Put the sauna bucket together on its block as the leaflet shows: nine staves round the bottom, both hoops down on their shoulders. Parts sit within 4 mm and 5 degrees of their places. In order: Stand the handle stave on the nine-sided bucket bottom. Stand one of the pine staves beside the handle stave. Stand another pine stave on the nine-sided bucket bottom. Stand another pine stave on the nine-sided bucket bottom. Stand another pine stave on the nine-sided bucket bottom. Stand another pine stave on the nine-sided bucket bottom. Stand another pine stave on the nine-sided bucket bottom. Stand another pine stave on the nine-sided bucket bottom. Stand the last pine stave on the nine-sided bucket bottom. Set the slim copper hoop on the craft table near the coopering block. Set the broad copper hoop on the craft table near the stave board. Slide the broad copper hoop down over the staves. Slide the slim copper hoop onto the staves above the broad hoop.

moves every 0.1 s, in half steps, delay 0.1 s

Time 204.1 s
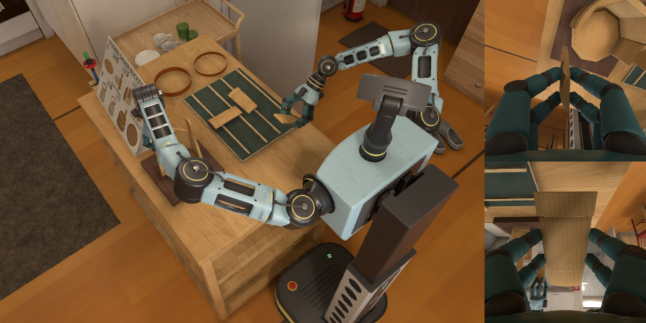C556 R528779485446574460559500420051t519467631i519534631m481533631r481467631e631714503 L417765447498600496557504582004t519510631i519490630m481491631r481510630e456715382

L465610512
L479596515
L494578517
L505558515
L510540513501500503500
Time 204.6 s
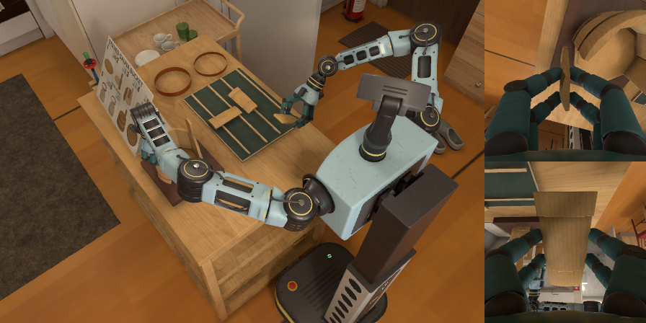C556 R528779485446574460559500420051t519467631i519534631m481533631r481467631e631714503 L411786450499600496556504583004t519510631i519490630m481491631r481510630e456725388

L510524506
hold
hold
hold
hold
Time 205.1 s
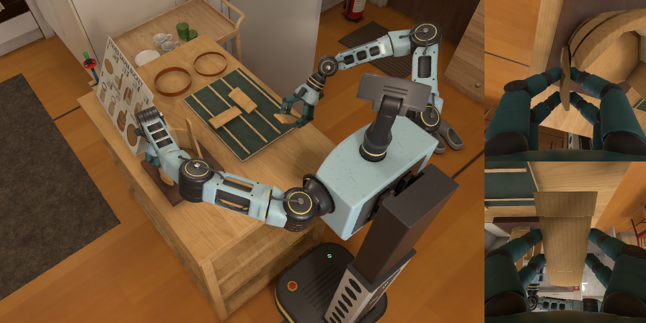C556 R528779485446574460559500420051t519467631i519534631m481533631r481467631e631714503 L412792451498600496556504583004t519510631i519490630m481491631r481510630e456727390

L504500501
L506504502
L505506504499502502500
L505508504
hold
hold
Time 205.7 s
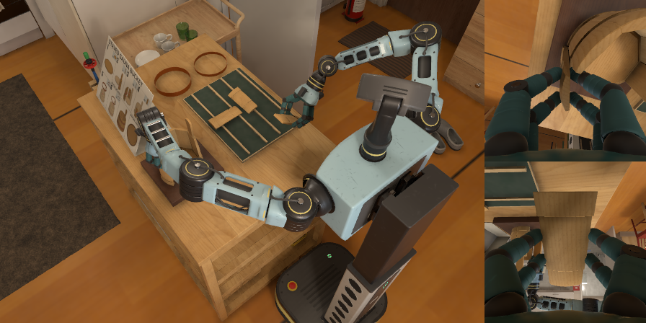C556 R528779485446574460559500420051t519467631i519534631m481533631r481467631e631714503 L412793452497600496557505582004t519510631i519490630m481491631r481510630e456728390

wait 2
L503498499
L503496499503500499500
L504494501
L505496504
L505496504
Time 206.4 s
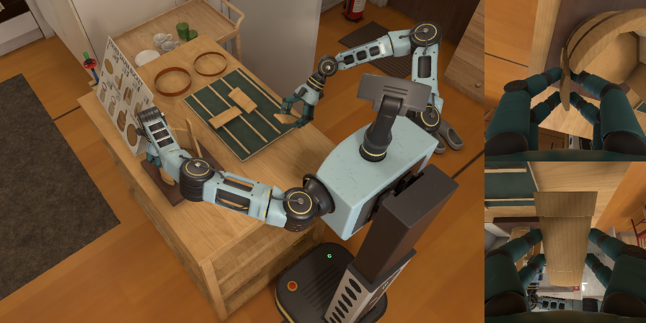C556 R528779485446574460559500420051t519467631i519534631m481533631r481467631e631714503 L412793453497600497557504582004t519510631i519490630m481491631r481510630e456728390

L505498504
L502498505
hold
L501500503
hold
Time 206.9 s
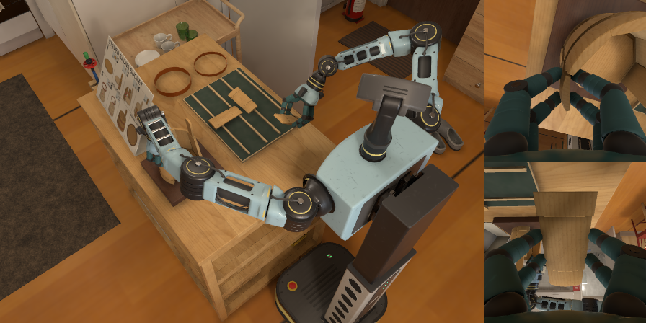C556 R528779485446574460559500420051t519467631i519534631m481533631r481467631e631714503 L413793454498600497557504582004t519510631i519490630m481491631r481510630e456728392

L503500499
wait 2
Lt500493497i500512494m500513494r500487494
Lt500500501i500499500m500501500r500501500
Lt500502500i500498500m500498500r500502500
Lt500504500i500496500m500496500r500504500
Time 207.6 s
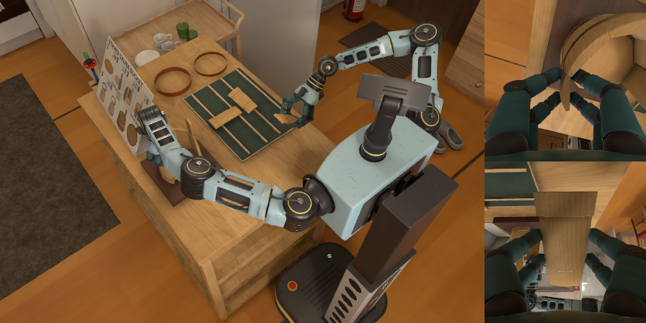C556 R528779485446574460559500420051t519467631i519534631m481533631r481467631e631714503 L412793454498600497557504582006t519511631i519489631m481490631r481511631e456728392

Lt500511499i500490500m500488499r500510500
Lt500523499i500477500m500475499r500523500
Li500480500m500478499r500520500
Lt500513500m500486500
hold
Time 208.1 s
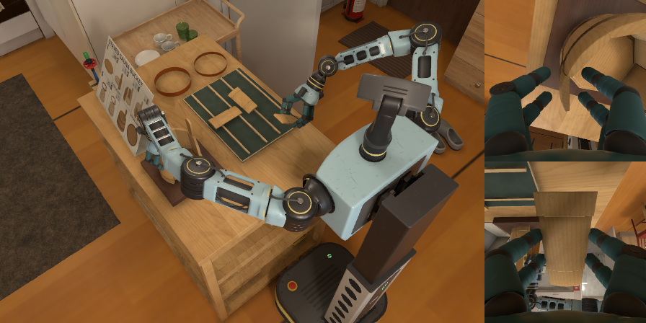C556 R528779485446574460559500420051t519467631i519534631m481533631r481467631e631714503 L412793454498600497557504582044t519531631i519471631m481470631r481529631e456728392

Lr500502500
Li500499500
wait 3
L503490497
L505472498
L504450500
L506426500500498500500
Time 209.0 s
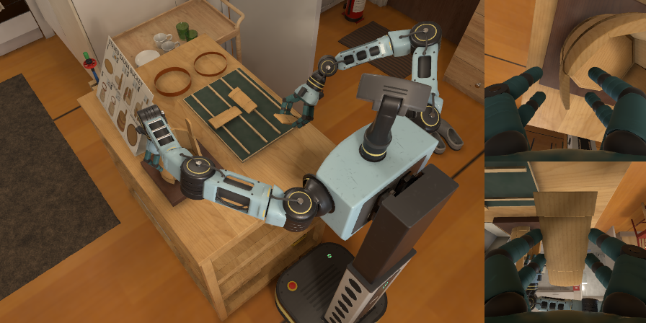C556 R528779485446574460559500420051t519467631i519534631m481533631r481467631e631714503 L413792454498600497557504582054t519535631i519465631m481465631r481535631e456728392

L516422502497490501500e509464505
L535432505495476502500e509462505
L551452507492464505500
L561470509490456505500
L564480507487452506500
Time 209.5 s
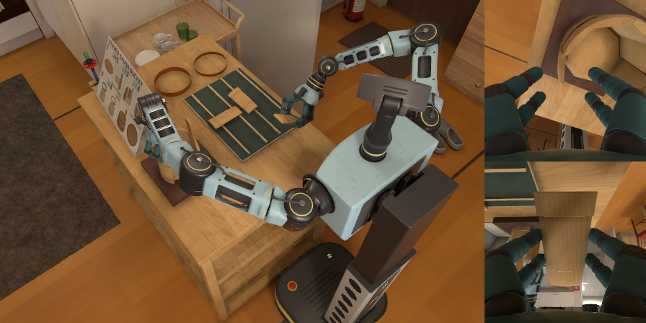C556 R528779485446574460559500420051t519467631i519534631m481533631r481467631e631714503 L416779455497600495548506587054t519535631i519465631m481465631r481535631e457721391

L565484508486452503500
L565484508486452503500
L566484506486450503500
L564484506487450501500
L564484506485450501500
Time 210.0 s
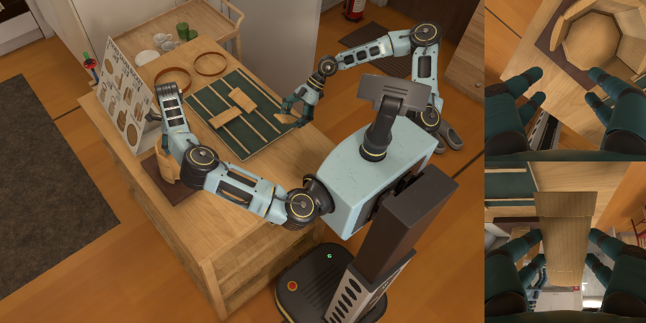C556 R528779485446574460559500420051t519467631i519534631m481533631r481467631e631714503 L429776457497599485517515597054t519535631i519465631m481465631r481535631e459717394

L564484507485450499500
L564484507485452499500
L564484507486452497500
L564486507486452497500
L564486507486450497500
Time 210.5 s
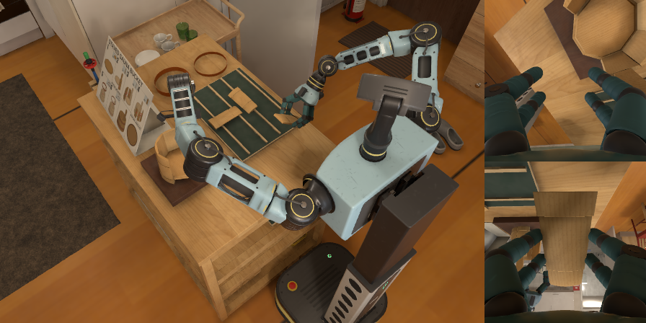C556 R528779485446574460559500420051t519467631i519534631m481533631r481467631e631714503 L441773459504597476484525596054t519535631i519465631m481465631r481535631e462716399

L564486506487450495500
L564484506488450493500
L562484505488452493500
L562484507488452491500e512496518
L562486505487452490500
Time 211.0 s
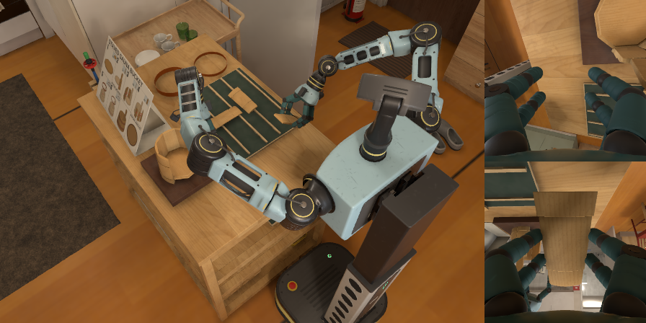C556 R528779485446574460559500420051t519467631i519534631m481533631r481467631e631714503 L454770461516594471454533582054t519535631i519465631m481465631r481535631e464715402

L562486507488450491500
L562484505489450489500
L562484505491450490500
L562484505492450488500
L562486505492450486500
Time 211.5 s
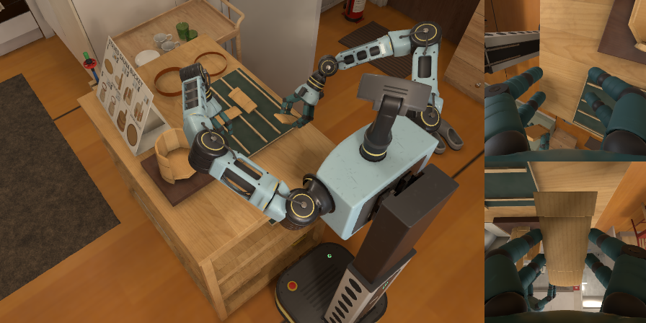C556 R528779485446574460559500420051t519467631i519534631m481533631r481467631e631714503 L466767463531591471432542560054t519535631i519465631m481465631r481535631e464714403

L561486504492450486500
L561486504492452486500
L561484502495452485500
L563484503495452485500
L563484503497450486500
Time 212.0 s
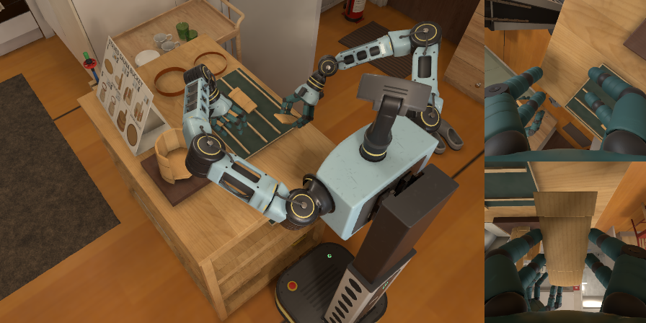C556 R528779485446574460559500420051t519467631i519534631m481533631r481467631e631714503 L479764465547586480420551532054t519535631i519465631m481465631r481535631e462714399

L563484503498450484500
L562486505499450485500
L561486504499450485500e486492458
L561486504501450485500e487490456
L561486504504450484500e488490454
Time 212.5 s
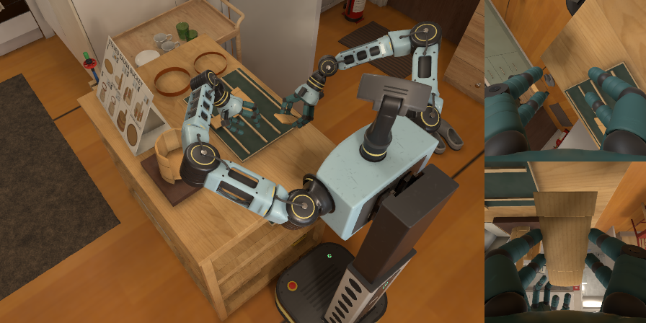C556 R528779485446574460559500420051t519467631i519534631m481533631r481467631e631714503 L491761466559581496419559503054t519535631i519465631m481465631r481535631e459713391

L561490504504450484500
L560494506506450485500
L558498505506450485500
L557502509506452485500
L554508510506452485500
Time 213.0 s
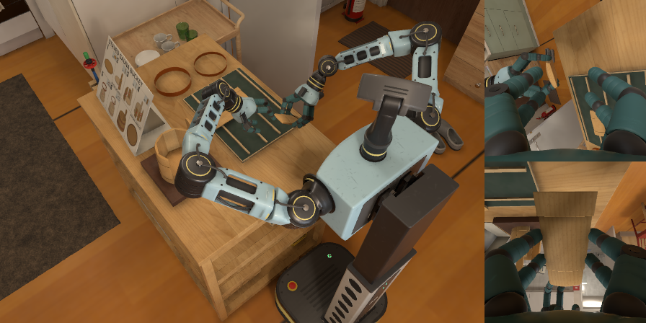C556 R528779485446574460559500420051t519467631i519534631m481533631r481467631e631714504 L503760469563575519428566478054t519535631i519465631m481465631r481535631e457711382

L549514512505454487500
L541520511507458488500
L531518510506468490500
L518512505505480493500
L508506501
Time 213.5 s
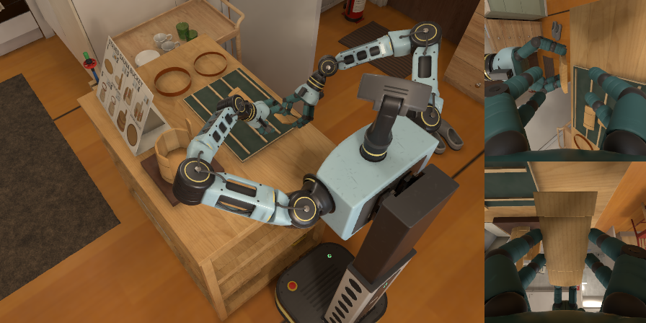C556 R528779485446574460559500420051t519467631i519534631m481533631r481467631e631714504 L512762472561569540444573461054t519535631i519465631m481465631r481535631e457710378

hold
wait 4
L501500498
hold
L500500500
hold
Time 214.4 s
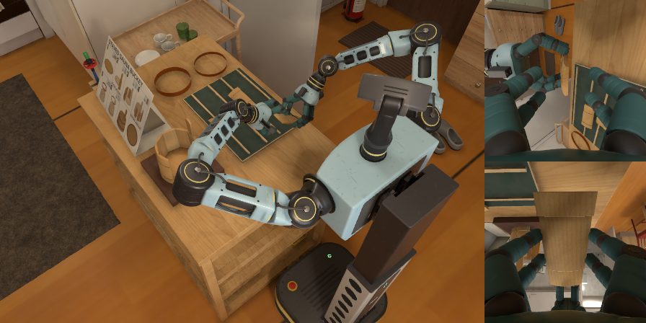C556 R528779485446574460559500420051t519467631i519534631m481533631r481467631e631714504 L513763472560567543446574459054t519535631i519465631m481465631r481535631e457710377

hold
hold
L509510505t500495500i500505500m500505500r500495500
L518520514502500501500
L525530518t500495500i500505500m500505500r500495500
L529530520t500495500i500505500m500505500r500495500
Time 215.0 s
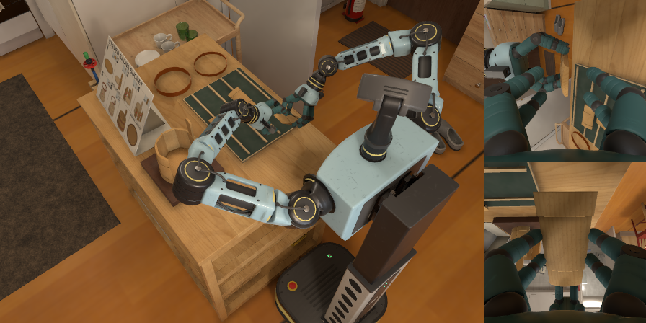C556 R528779485446574460559500420051t519467631i519534631m481533631r481467631e631714504 L514765474560567543446574459048t519532631i519468631m481468631r481532631e457710379

L523524513t500495500i500505500m500505500r500495500
L516516508t500495500i500505500m500506500r500495500
Lt500495500i500505500m500506500r500495500
Lt500495500i500505500m500506500r500495500
Lt500495500i500505500m500506500r500495500
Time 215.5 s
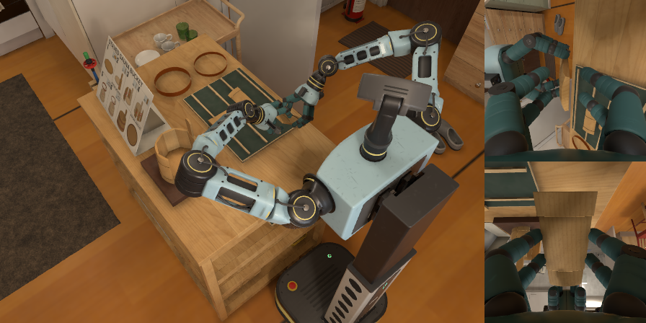C556 R528779485446574460559500420051t519467631i519534631m481533631r481467631e631714503 L518769477560567544446574460034t519525631i519474631m481475631r481526631e458711384

Lt500495500i500505500m500506500r500495500
Lt500495500i500505500m500506500r500495500
Lt500495500i500505500m500506500r500495500
Lt500495500i500505500m500506500r500495500
Lt500495500i500505500m500506500r500495500
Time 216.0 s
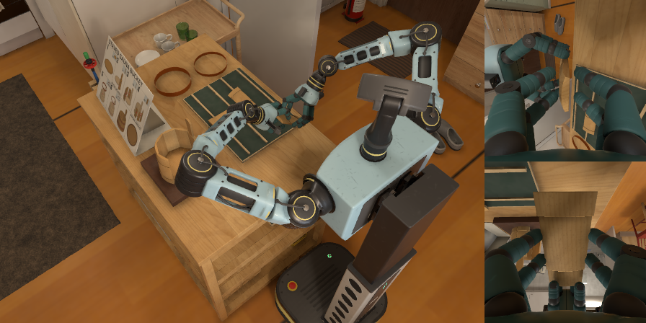C556 R528779485446574460559500420051t519467631i519534631m481533631r481467631e631714503 L518769477560567544446574460020t519517631i519481631m481483631r481519631e458711384

Lt500495500i500505500m500506500r500495500
Lt500495500i500505500m500506500r500495500
Lt500495500i500505500m500501499r500495500
Lt500500499i500505500r500495500
Lt500498499i500501499m500505498r500498499
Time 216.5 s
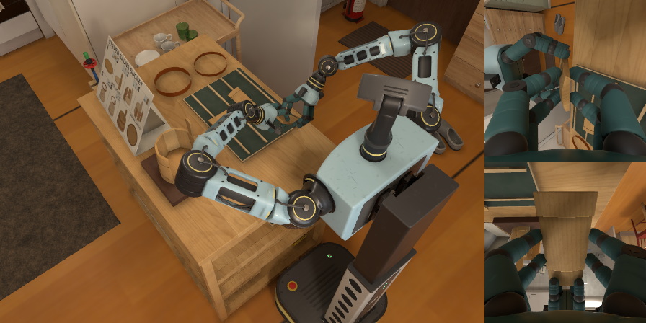C556 R528779485446574460559500420051t519467631i519534631m481533631r481467631e631714504 L518769477560567544446574460007t519511632i519488631m481488632r481512631e458711384

Lt500492496i500510495m500515494r500491495
Lt500486494i500518491m500523490r500482491
Lt500483492i500523488m500526486r500477488
Rt500503500i500495499m500496500r500505499 Lr500477488
R501496498t500501500i500498500m500499500r500502500 L501498498
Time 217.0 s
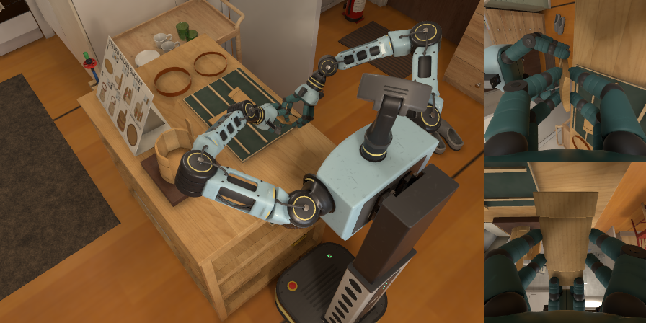C556 R528779485446574460559500420051t519467631i519534631m481533631r481467631e631714504 L518769477560567544446574460004t519510631i519490630m481490631r481511631e458711384

R501494498t500499500i500501500m500501500r500499500 L501494498
R501490498t500497500i500503500m500503500r500497500 L501492496
R503488499t500495500i500505500m500505500r500495500 L500488496
R507480503t500492500i500509500m500508500r500491500 L488484491499504502500
R516474508t500494500i500507500r500493500 L473482485499512504500
R528466517500498500500i500504500m500504500r500496500 L454488480495524509500
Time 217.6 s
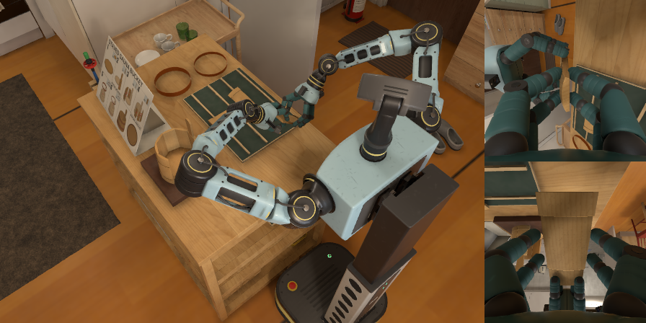C556 R528777485446574460559500420061t519462631i519539631m481538631r481462631e631713503 L518768477560567544446574460003t519509631i519490630m481490631r481511631e458710384

R537464527501496498500i500501500 L442500478493536512500
R544476541504486495500 L433508478492542514500
R548496553507476492500 L430512477492546516500
R549512562509468488500 L428514476494548517500
R548524564511464487500 L428514476495550518500
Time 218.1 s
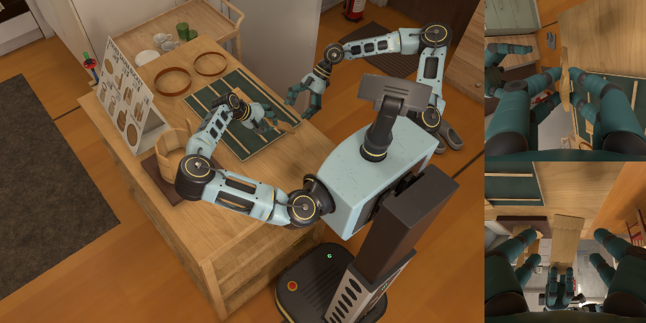C556 R535772491449575458564500423068t519458631i519542631m481542631r481458631e637714502 L507768472562573527433568471003t519509631i519490630m481490631r481511631e457714383

R548526564512462485500 L430516477495550518500
R549530562514462486500 L430514475497550520500
R549530562516462487500e469500509 L430514475497548520500
R549530562515462489500e469500509 L430514475498548521500
R548530564515462489500e471504508 L430514475501548520500
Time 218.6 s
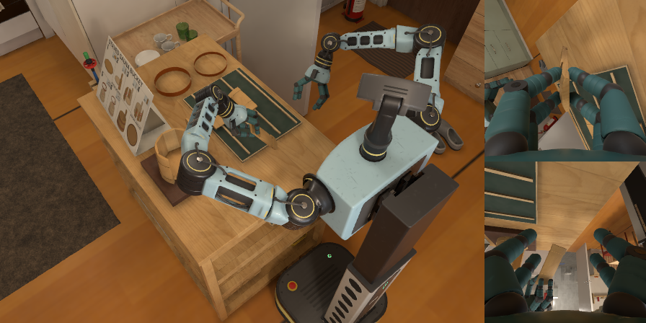C556 R545777504466582454581500441068t519458631i519542631m481542631r481458631e634716503 L492771467558581505419558494003t519509631i519490630m481490631r481511631e457716388

R548530564516462491500e474518511 L430514475501550520500
R548530564516462491500 L430516475504550519500
R549530562518462492500 L430516475504550519500
R551530563518462492500 L430516475505548519500
R551530563518462492500 L429514473505548519500
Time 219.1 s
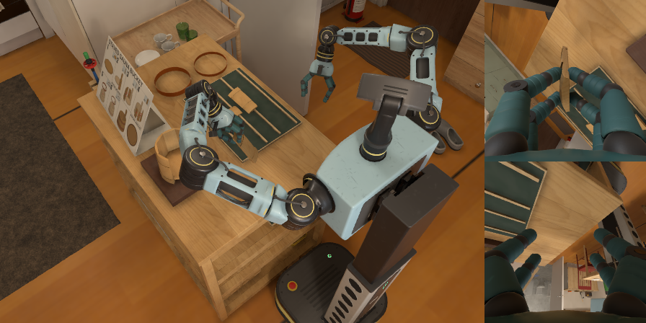C556 R554783518483588456593500464068t519458631i519542631m481542631r481458631e630719505 L478774463547588489415548522003t519509631i519490630m481490631r481511631e459716392

R549530562519462495500 L429514473508548518500
R549530562519462495500 L429514473508550518500
R549530562519462496500 L431516473511550517500
R551530563519462496500 L431516473511550517500e498496493
R551532563520462497500 L429514473511550515500
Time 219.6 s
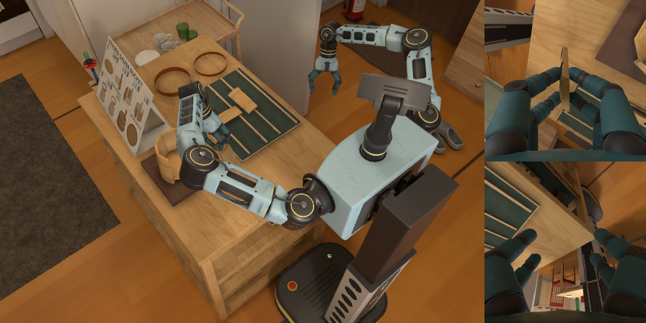C556 R564789531496593464599500488068t519458631i519542631m481542631r481458631e627721506 L464777457531593481422536552003t519509630i519490630m481490631r481511631e458717392

R549532562520462499500 L429514473511548515500
R549530562520462499500 L429514473514548514500
R549530562519462501500 L429514473515548512500
R551530563521462502500 L429514473515548510500
R552530561520462503500 L430514471515548510500
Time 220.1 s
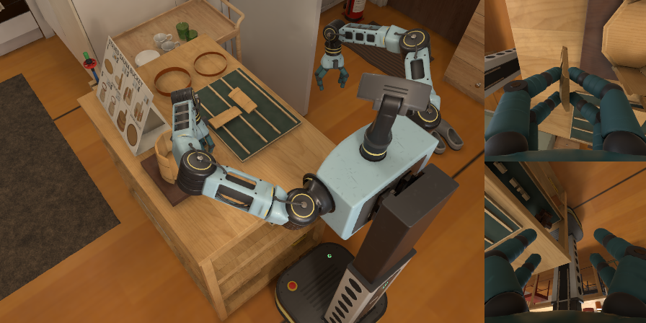C556 R573795544504597476599500514068t519458631i519542631m481542631r481458631e627723506 L449781452516597481441524577003t519509630i519490630m481490631r481511631e457717388

R552530561520462503500 L432516471516548508500
R552530561519462505500 L431516473518548509500
R551530563519462505500 L429516473519548507500
R551530563517462506500 L430518475519548507500
R550526560517464506500 L437526484516542504500
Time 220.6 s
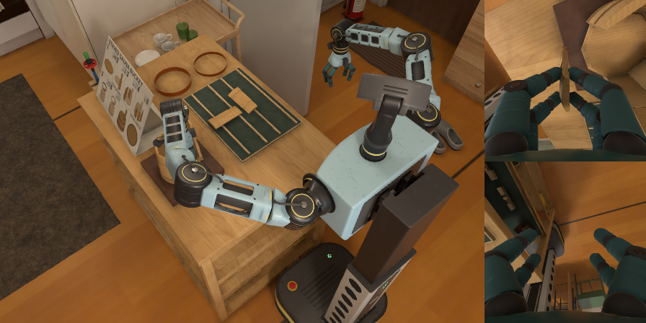C556 R583802557505599489592500539068t519458631i519542631m481542631r481458631e629726506 L435784448505599489469512594003t519509630i519490630m481490631r481511631e455719380

R549526557517466506500 L449532498511534504500t500485493i500523487m500524487r500477487
R540520546515472506500 L467536507507522503500
R531516536511478504500 L485534511
L497524507
R510504508
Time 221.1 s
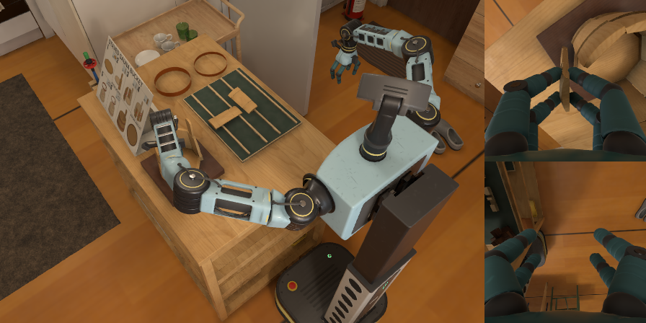C556 R591807568502600499582499558068t519458631i519542631m481542631r481458631e631730506 L425790447502600496490504599003t519509631i519490630m481490631r481511630e454723379

hold
L501500498
hold
R501498498
L501500498
L499502502
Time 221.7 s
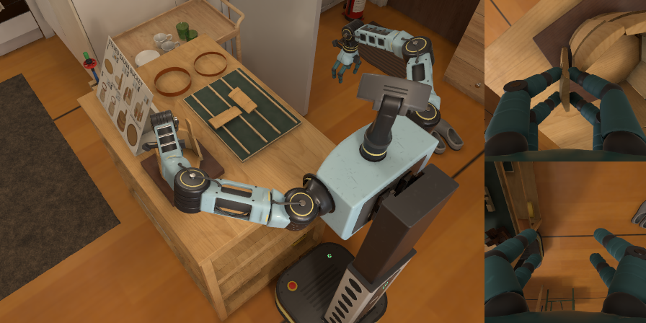C556 R592807569501600501580498560068t519458631i519542631m481542631r481458631e631730506 L425792448501600496491504599003t519509631i519490630m481490631r481511630e454723380

L499506504500504500500
L499508508
L499508508500506500500
hold
hold
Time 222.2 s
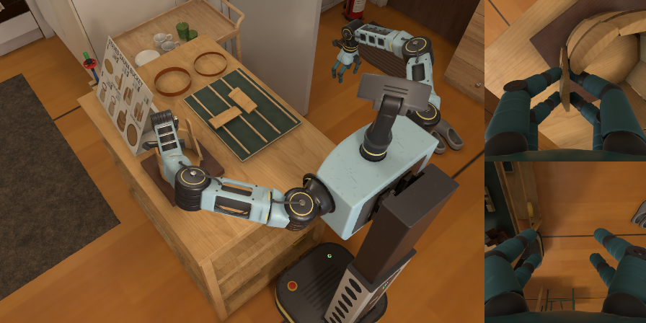C556 R593807569501600501580498560068t519458631i519542631m481542631r481458631e631730506 L425793449501600496493504600003t519509631i519490630m481490631r481511630e454724381

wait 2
L501500498502500501500
L498496499504500500500
L497496501
L497498503
L497498503502500501500
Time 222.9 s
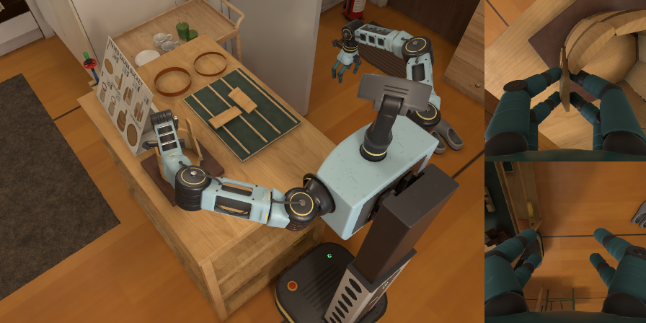C556 R592807569501600501580499560068t519458631i519542631m481542631r481458631e631730506 L425793450501600497494503600003t519509631i519490630m481490631r481511630e454724381

L497498503
L497498503
L499498504
L499500502
L500500500502500501500
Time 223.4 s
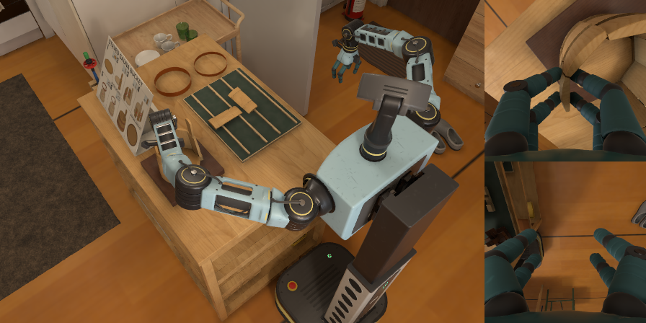C556 R592807569501600501580498560068t519458631i519542631m481542631r481458631e631730506 L424793451501600498494502600003t519509631i519490630m481490631r481511630e454724383

hold
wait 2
Lt500493497i500512494m500513495r500488494
Lt500501500i500501500m500499500r500499500
Lt500502500i500498500m500498500r500502500
Lt500504500i500496500m500496500r500504500
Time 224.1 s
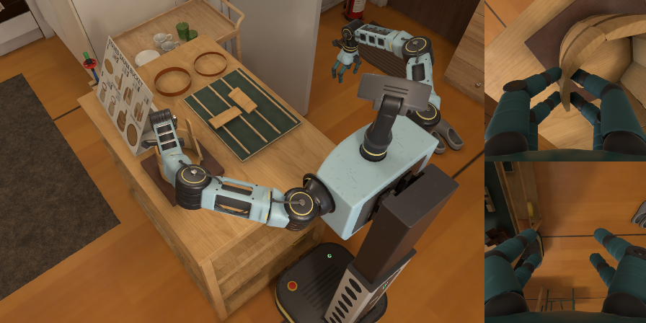C556 R593807569501600501580499560068t519458631i519542631m481542631r481458631e631730506 L424793451501600498494502600006t519511631i519489631m481489632r481512631e454724383

Lt500510500i500489500m500489500r500510500
Lt500523500i500476500m500476499r500523500
L501500496i500479500m500479499r500520500
Li500486500r500514500
Lm500494500
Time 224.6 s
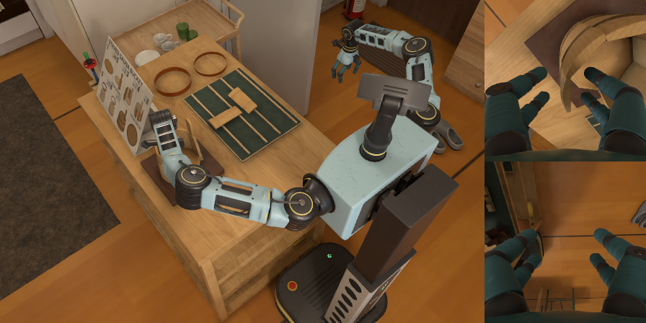C556 R592807569501600501580498560068t519458631i519542631m481542631r481458631e631730506 L424793451501600499494501600048t519533631i519468631m481468631r481532631e454724383

Lm500498500
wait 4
L501490498
L501474498
L501450498e504478506
L503426499
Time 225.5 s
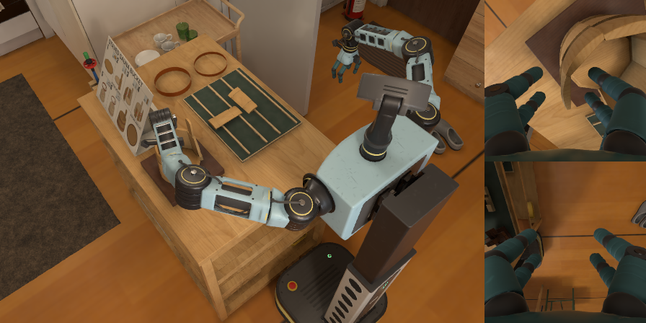C556 R592807569501600501580498560068t519458631i519542631m481542631r481458631e631730506 L424791451501600499494501600054t519535631i519465631m481465631r481535631e454724382

L521418502504506500500
L555426508513516501500
L587442512522526500500
L609456517529534498500
R501498496 L620462516532538495500
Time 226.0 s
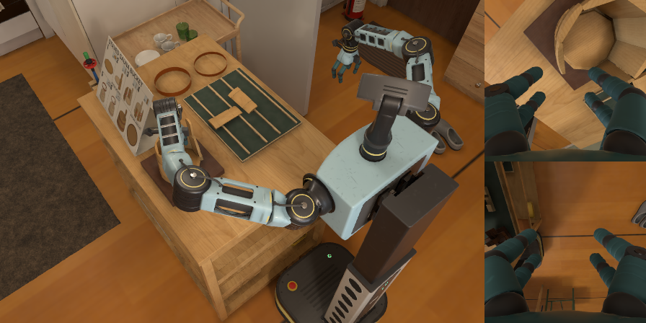C556 R592807569501600500580499560068t519458631i519542631m481542631r481458631e631730506 L432777453500600506502494600054t519535631i519465631m481465631r481535631e454718378

L626466519533538493500
L628466517533540491500e499500459
L628468519532540489500e500500468
L628468519533540487500e500500472
L628468519531540486500
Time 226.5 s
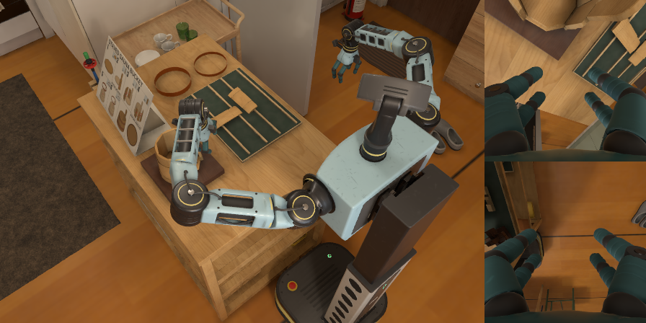C556 R593807569501600500580499560068t519458631i519542631m481542631r481458631e631730506 L456771458508596526527472592054t519535631i519465631m481465631r481535631e454718367

L628468519532538484500
L628468519530540484500
L628468519531540482500
L628468519529540479500
L625470520528540477500
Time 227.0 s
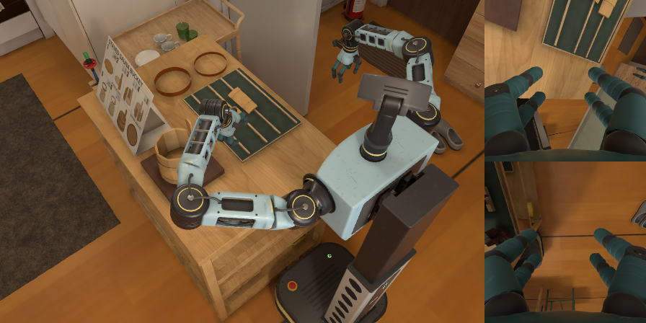C556 R593807569501600501580499560068t519458631i519542631m481542631r481458631e631730506 L482764463525588541546452574054t519535631i519465631m481465631r481535631e454718365

L624472522526538476500
L618482526527538474500e498512538
L613496529525538473500e499516547
L594512528522534476500
L570520525518528481500
